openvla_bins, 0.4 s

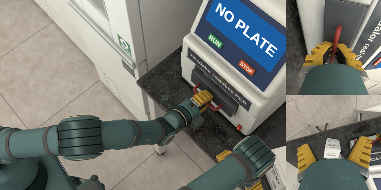R 243 211 966, 7 43 90, -56 -73 39, 87. L 203 10 1221, 76 -51 41, 9 -55 -83, 0. Camera 2127, -8 -43 -90

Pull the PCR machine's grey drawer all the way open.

128 128 128 128 128 128 254 109 144 122 128 128 128 0
